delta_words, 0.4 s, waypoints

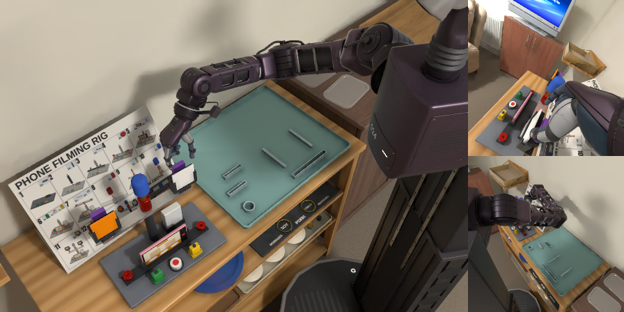R -142 903 762, 13 97 -20, -79 -1 -61, 32, tips 13 8 105, 13 70 105, 6 36 62, -8 34 55, -18 33 50. Base. Camera 1184, -1 76 65, 100 1 0

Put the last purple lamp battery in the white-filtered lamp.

R right 46 up 24 near 57 tipaway 0 close 1t499501500i500501500m500500500r500500500l500500500
